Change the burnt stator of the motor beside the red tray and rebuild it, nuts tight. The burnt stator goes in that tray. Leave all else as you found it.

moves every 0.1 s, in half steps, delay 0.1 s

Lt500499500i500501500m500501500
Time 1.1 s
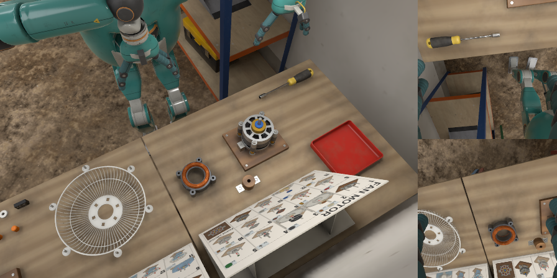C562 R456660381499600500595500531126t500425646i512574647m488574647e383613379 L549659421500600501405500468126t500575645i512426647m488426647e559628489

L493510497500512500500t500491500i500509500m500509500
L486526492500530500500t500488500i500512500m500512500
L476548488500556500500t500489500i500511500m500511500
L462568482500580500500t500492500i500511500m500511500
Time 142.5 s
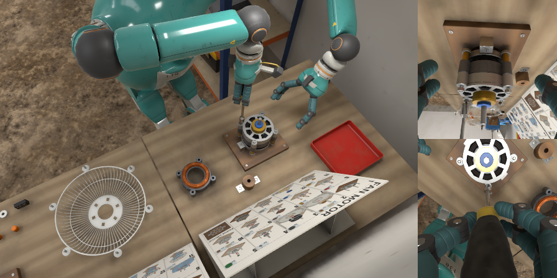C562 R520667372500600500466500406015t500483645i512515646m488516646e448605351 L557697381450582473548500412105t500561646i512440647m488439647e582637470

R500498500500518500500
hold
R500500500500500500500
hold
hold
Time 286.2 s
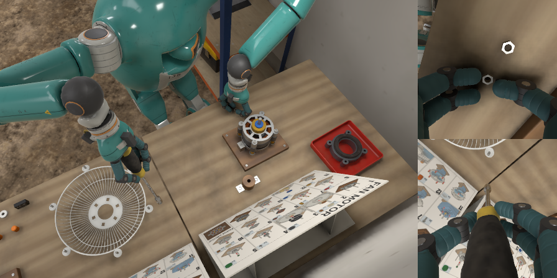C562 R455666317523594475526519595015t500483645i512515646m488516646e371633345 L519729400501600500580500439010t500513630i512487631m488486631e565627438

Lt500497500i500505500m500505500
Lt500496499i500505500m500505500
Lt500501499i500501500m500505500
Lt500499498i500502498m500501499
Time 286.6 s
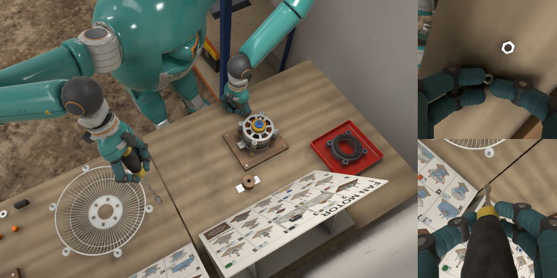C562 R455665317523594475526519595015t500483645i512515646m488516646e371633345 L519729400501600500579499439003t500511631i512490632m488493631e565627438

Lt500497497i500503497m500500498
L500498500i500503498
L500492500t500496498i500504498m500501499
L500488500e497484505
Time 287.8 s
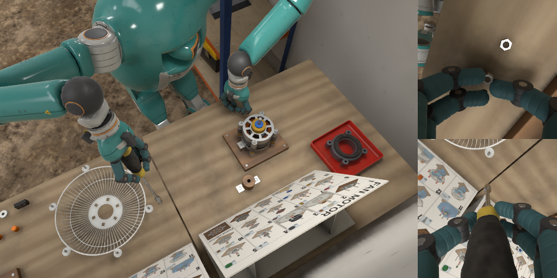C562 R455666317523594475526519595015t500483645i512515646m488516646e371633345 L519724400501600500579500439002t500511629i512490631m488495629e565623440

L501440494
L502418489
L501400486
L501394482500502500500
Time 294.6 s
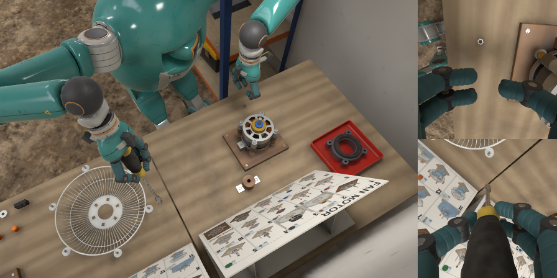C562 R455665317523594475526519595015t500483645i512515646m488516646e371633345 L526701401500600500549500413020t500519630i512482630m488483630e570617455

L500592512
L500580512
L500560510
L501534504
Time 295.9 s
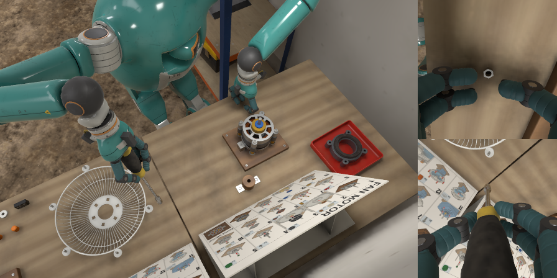C562 R455665317523594475526519595015t500483645i512515646m488516646e371633345 L526726404500600499564500423020t500519630i512482630m488483630e572628448

L504512499502474500500
L502512500
L500508500500498500500
hold
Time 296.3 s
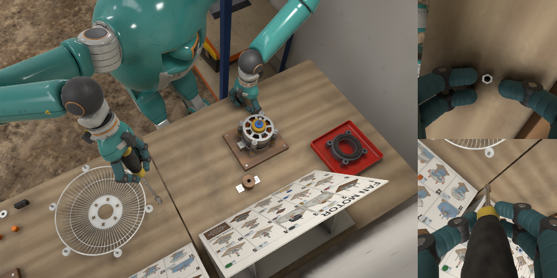C562 R455666317523594475526519595015t500483645i512515646m488516646e371633345 L527729404500600500573500432020t500519630i512482630m488483630e573630447

hold
Lt500495500i500504500m500504500
Lt500494500m500505500
Li500505500
Lt500496500i500505500m500505500
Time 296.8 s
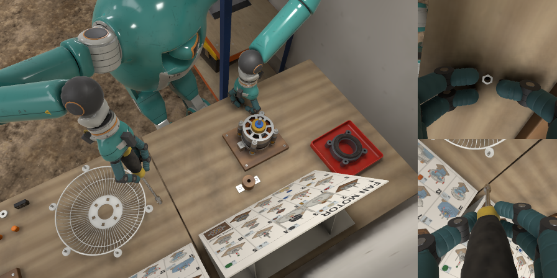C562 R455666317523594475526519595015t500483645i512515646m488516646e371633345 L527729404500600500573500432013t500515630i512485630m488486630e573630447

Lt500497500i500505500m500505500
Lt500497500i500505500m500505500
Lt500496500i500505500m500505500
Lt500496500i500502500m500505500
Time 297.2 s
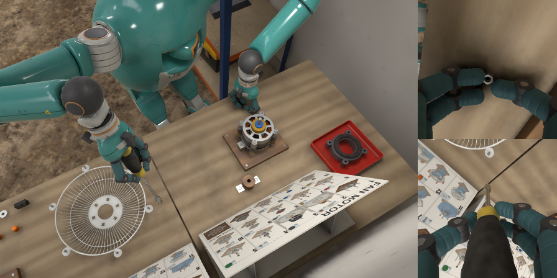C562 R455666317523594475526519595015t500483645i512515646m488516646e371633345 L527729404500600500573500432005t500512630i512490630m488491631e573630447

Lt500500499i500501499m500500499
Lt500498498i500503498m500500499
Lt500498497
L500496500t500496498i500504498m500502500
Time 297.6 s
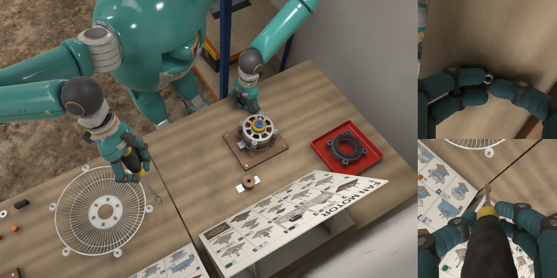C562 R455666317523594475526519595015t500483645i512515646m488516646e371633345 L527729404500600500573500432003t500511630i512490631m488493630e573630447

L500490500
L500486500t500497498
L500486500i500505498
hold
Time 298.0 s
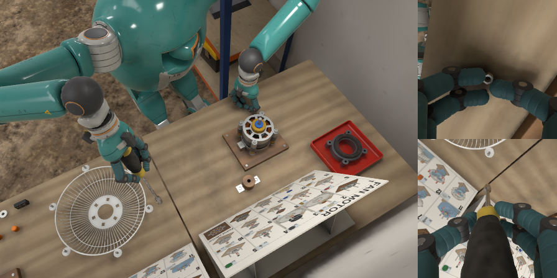C562 R455666317523594475526519595015t500483645i512515646m488516646e371633345 L527727404500600500573500432002t500511630i512490631m488495630e573629448

hold
L500500500
hold
L500496500
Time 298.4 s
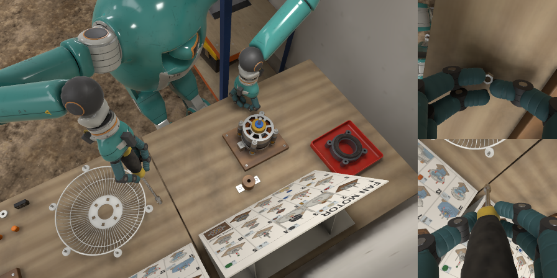C562 R455666317523594475526519595015t500483645i512515646m488516646e371633345 L527726404500600500573500432002t500511630i512490631m488495630e573628448

L500484500
L500468498e496478511
L503444495e493464519
L504420491e493458528
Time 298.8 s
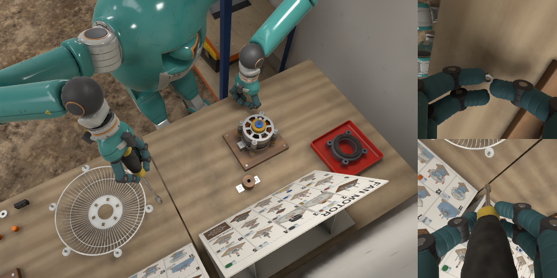C562 R455666317523594475526519595015t500483645i512515646m488516646e371633345 L527721404500600500573500432002t500511630i512490631m488495630e572626449

L506404489e492454534
L508398486
L512402477500498498500
L515418469500492498500
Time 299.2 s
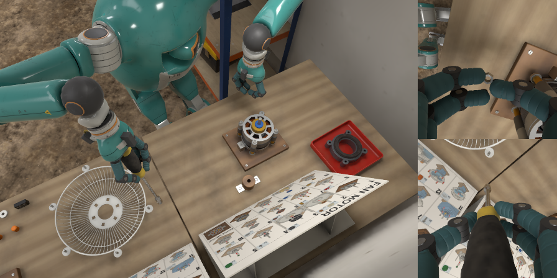C562 R455666317523594475526519595015t500483645i512515646m488516646e371633345 L528700401500600500573500432002t500511630i512490631m488495630e571617456

L519442458502468500500
L523462447502442500500
L528480440502430500500e476486470
L530494438500432500500t500497499i500506496e477494463
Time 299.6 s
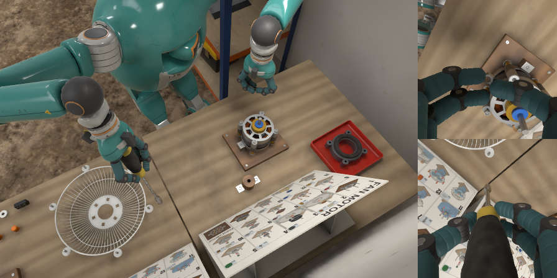C562 R455666317523594475526519595015t500483645i512515646m488516646e371633345 L532688392500600500590500456002t500511630i512490631m488495630e568612456

L526514442500442500500e483504462
L521532456500456500500
L514540475500474498500
L504540491
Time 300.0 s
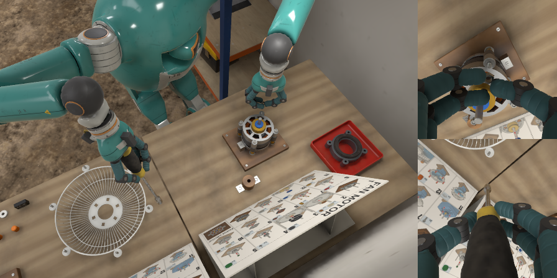C562 R455666316523594475526519595015t500483645i512515646m488516646e371633345 L538693380500600501600500495002t500511630i512491631m488495630e564614446

L500524500498500500500
hold
L500500500
hold
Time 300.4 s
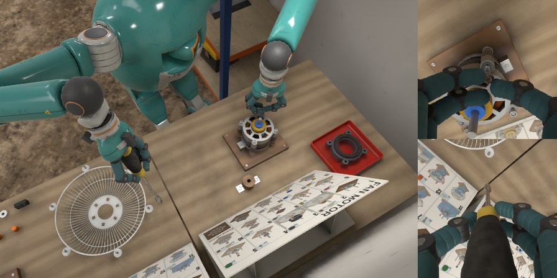C562 R455665317523594475526519595015t500483645i512515646m488516646e371633345 L538696380500600500600500495002t500511630i512491631m488495630e564615446

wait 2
L498512500
L498522500
L498524500
L500516500
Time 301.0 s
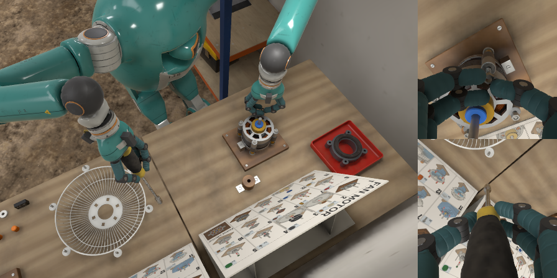C562 R455666317523594475526519595015t500483645i512515646m488516646e371633345 L537699380500600500600500495002t500511630i512491631m488495630e564616445

L500512502
L500512500
hold
Li500504498
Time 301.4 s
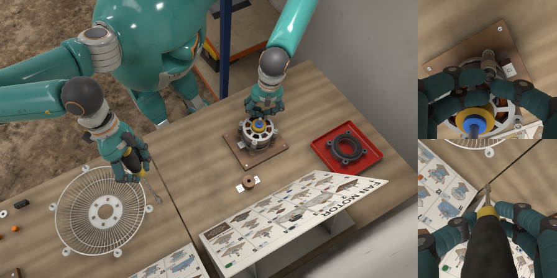C562 R455665317523594475526519595015t500483645i512515646m488516646e371633345 L537702380500600500600500495002t500512630i512491630m488495630e565617444

hold
hold
L496504503500532500500
L494504503500564500500
L494504503500578500500
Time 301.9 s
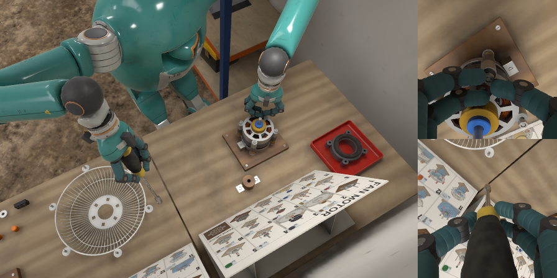C562 R455666317523594475526519595015t500483645i512515646m488516646e371633345 L537702380500600500598500480002t500512630i512491630m488495630e565618444

L495504505500578500500
L495502505500578500500e509512503
L495502505500574500500
L497500505500548500500
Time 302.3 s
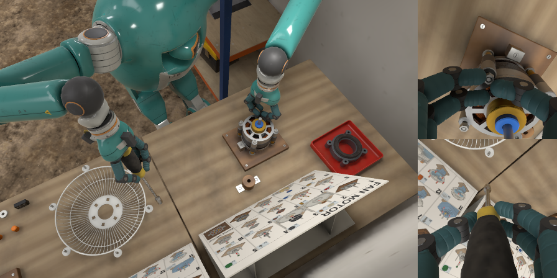C562 R455665317523594475526519595015t500483645i512515646m488516646e371633345 L537702381500600500572500430002t500512630i512491630m488495630e567621445

L498496502
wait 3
Lt500498498i500502499
Lt500500499i500499500
Lt500502500i500498500m500498500
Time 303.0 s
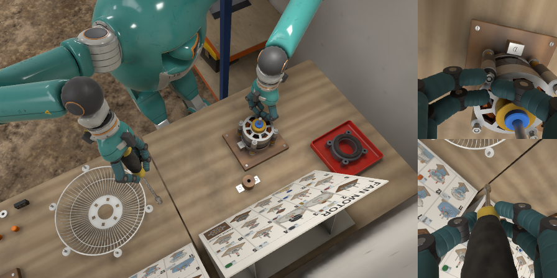C562 R455666317523594475526519595015t500483645i512515646m488516646e371632345 L536701381500600500561500421002t500512631i512491630m488495630e568622445

Lt500503500i500497500m500497500
Lt500504500i500495500m500495500
Lt500507499i500492500m500489500
L500500500t500505499i500494500m500490501
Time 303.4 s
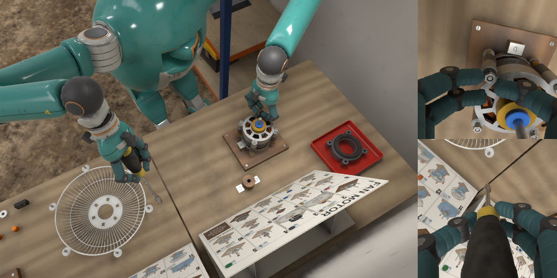C562 R455665317523594475526519595015t500483645i512515646m488516646e371632345 L536701381500600500561500421009t500515631i512487630m488492630e568622445

Lm500492501
hold
hold
L502492500
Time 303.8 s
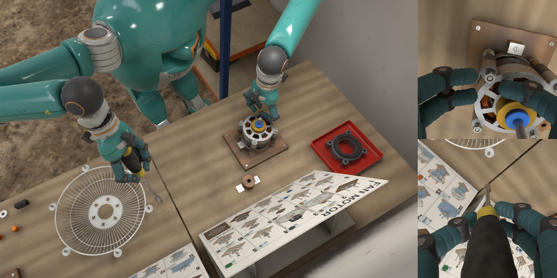C562 R455666317523594475526519595015t500483645i512515646m488516646e371632345 L536701381500600500561500421020t500520629i512483630m488483631e568622445

L504478501t500499500
L515464503
L534452506
L550456507494502509500
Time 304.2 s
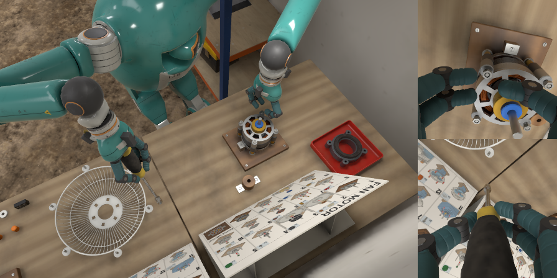C562 R455666317523594475526519595015t500483645i512515646m488516646e371632345 L539696382500600500561500421020t500519629i512483630m488483631e568620447

L556476506484508525500
R511498506500494502500 L560500506475512541500
R527494513499486506500 L560516504468514550500
R551488525498472513500 L557522502466512551500e544570575
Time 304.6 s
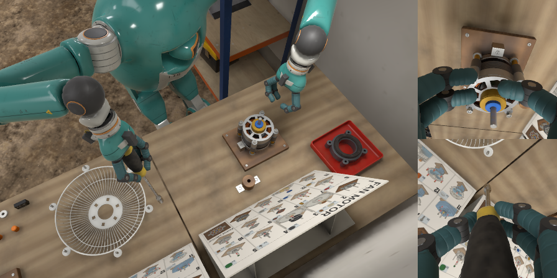C562 R456665317523594476522519596015t500483645i512515646m488516646e372632344 L550692383477597487555502417020t500519629i512483630m488483631e577625460

R576482539499458518500 L549522501467510544500
R594478548500448520500 L533516500477508529500
R601478551500442522500 L516508501490504514500
R601478553502442522500e632476468
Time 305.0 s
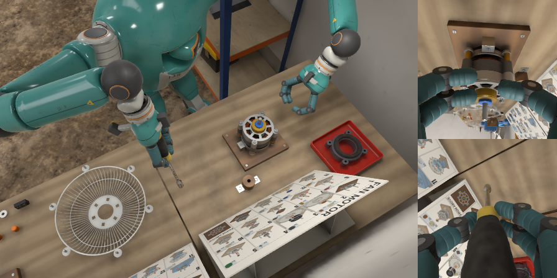C562 R473661326517597482488520597015t500483645i512515646m488516646e389630335 L558695382450582472549500413020t500519629i512483630m488483631e584639472

R601478553504442520500e633476482 L498500500500500500500
R603476553505440517500e631482493
R603478553507440515500e627482506
R603480555506440513500e620472521
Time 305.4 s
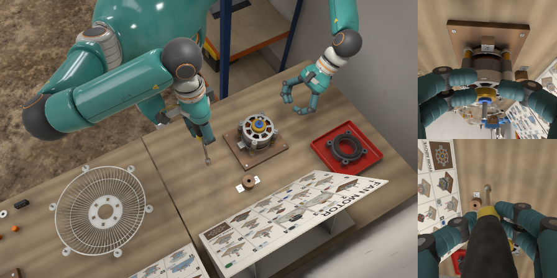C562 R495657338508599491444512582015t500483645i512515646m488516646e418625330 L558695383450582472549500413020t500519629i512483630m488483631e584640473

R601484553506440513500e612466535
R592494549508446511500e603470541
R578510541505462507500e583490534
R565524533502480502500e563506523
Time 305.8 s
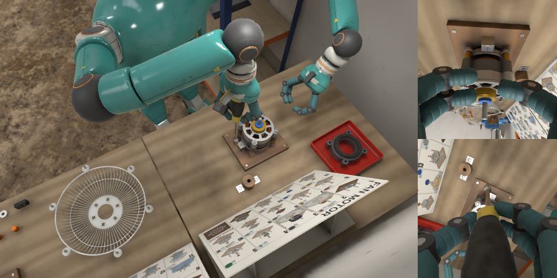C562 R518655350500600500414500551015t500483645i512515646m488516646e448619338 L558695383450582472549500413020t500519629i512483630m488483631e584640473

R554534527502492500500e548512516
R543538523
R536534520
R524526512
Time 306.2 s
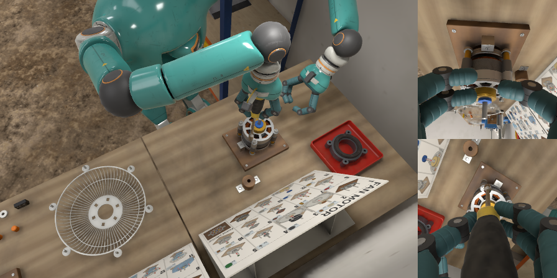C562 R527662354499600501412499548015t500483645i512515646m488516646e455621341 L558695383450582472549500413020t500519629i512483630m488483631e584639473

hold
hold
hold
hold
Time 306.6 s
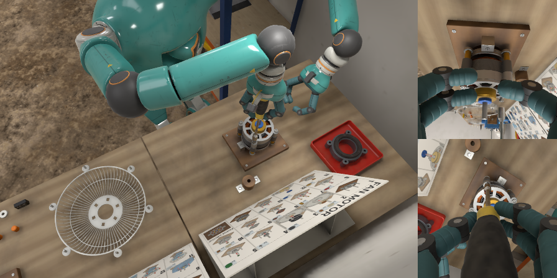C562 R529664355500600500412500548015t500483645i512515646m488516646e458623341 L558695383450582472549500413020t500519629i512483630m488483631e584640473

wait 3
Lt500507506i500493506m500493506
Lt500523516i500476516m500476516
Lt500542517i500456517m500456517
Lt500544510i500452509m500452509
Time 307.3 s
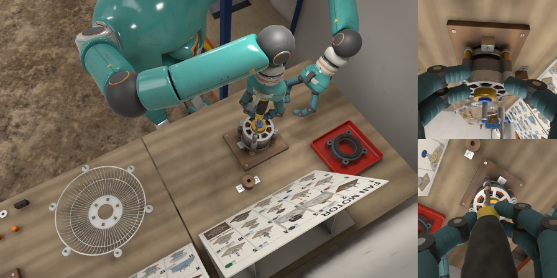C562 R529664355500600501412500548015t500483645i512515646m488516646e458623341 L558695383450582472549500413046t500532641i512469642m488469642e584640473

Lt500532502i500466501
Lt500520498i500483498m500483498
Li500494499
Lt500504499
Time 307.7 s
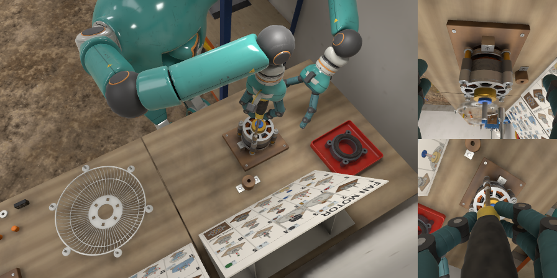C562 R529664355500600501412500548015t500483645i512515646m488516646e458623341 L558695383450582472549500413126t500574646i512427647m488427647e584640473

R500502502
R502510502
R504518499
R502518498
R500512500
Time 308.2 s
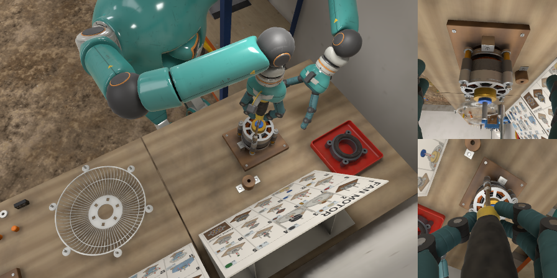C562 R530666355500600500412500548015t500483645i512515646m488516646e458624341 L558695383450582472549500413126t500575646i512426647m488426647e584640473

R500506500
R500506500
R500506500
hold
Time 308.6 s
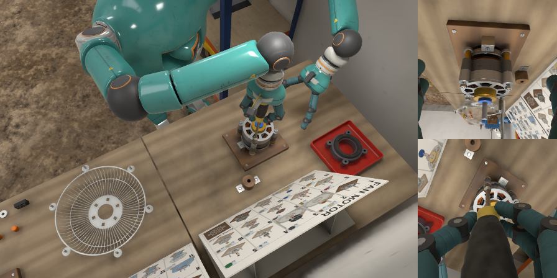C562 R530669355500600500412500548015t500483645i512515646m488516646e458625340 L558695383450582472549500413126t500575646i512426647m488426647e584640473

hold
hold
hold
R502500500500548500500
R502500500500596500500e499484506
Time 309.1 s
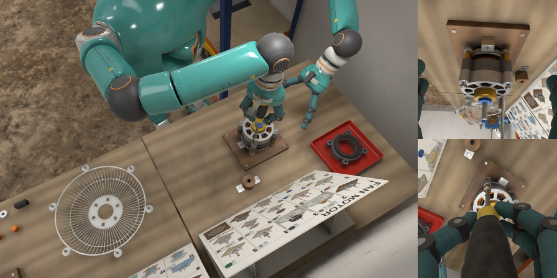C562 R530669355500600500414500551015t500483645i512515646m488516646e458625340 L558695383450582472549500413126t500575646i512426647m488426647e584640473

R502500500500612500500
R500500500500614500500e491482506
R500500498502614498500
R502498498502614498500e495480507
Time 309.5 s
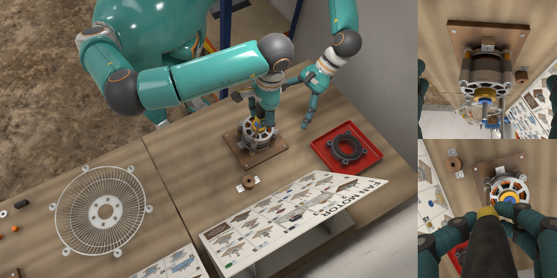C562 R530669355500600500480500598015t500483645i512515646m488516646e457622341 L558695383450582472549500413126t500575646i512426647m488426647e584640473

R502498498500614500500
R500500500500614500500
R500500498502614500500t500519492e493482507
R500498498502616500500
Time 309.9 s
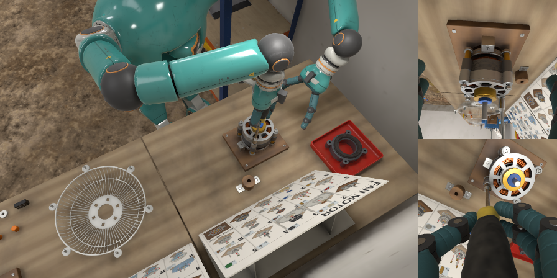C562 R530669355500600500569500573015t500483645i512515646m488516646e456617343 L558695383450582472549500413126t500575646i512426647m488426647e584639473

R498498500502616500500
R498500500500614498500e494476511
R498500500500614500500
R498498500502614500500
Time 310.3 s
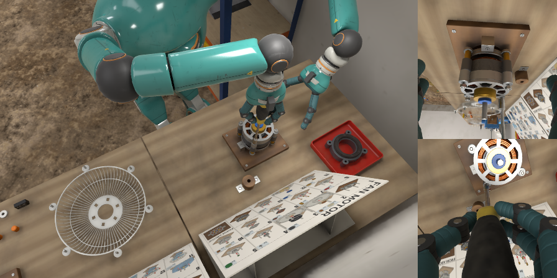C562 R529669354500600499600500506015t500483645i512515646m488516646e455614345 L558695383450582472549500413126t500575646i512426647m488426647e584639473

R500498500502614500500e496480513
R500500500500614500500t500518492m500486494
R498498502500614500500e497476517
R498498502502614498500
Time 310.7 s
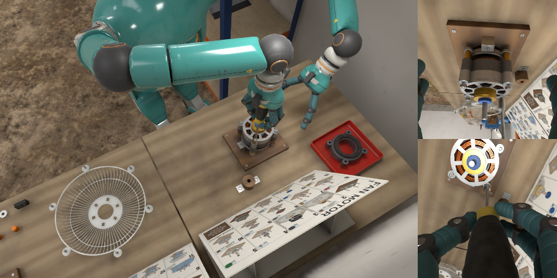C562 R529669354499600500570500429015t500483645i512515646m488516646e455610348 L558695383450582472549500413126t500575646i512426647m488426647e584640473

R500500502500614498500t500519492e497476519
R500500502500614500500
R500498502502614500500e502490510 L500500500
R500500502502614500500e500500500
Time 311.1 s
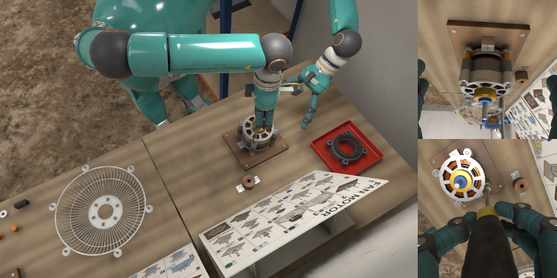C562 R529669355500600500482500402015t500483645i512515646m488516646e454605352 L558695383450582472549500413126t500575646i512426647m488426647e584640473

R500500500500616500500
R500500502500608500500
R500500502500566500500
R500500500500524500500
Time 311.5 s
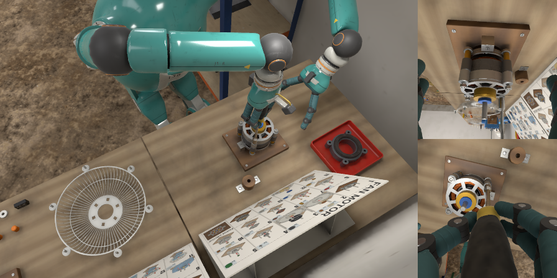C562 R529669355500600500424500435015t500483645i512515646m488516646e455604353 L558695383450582472549500413126t500575646i512426647m488426647e584640473

hold
hold
R498490502
R496484503500492500500
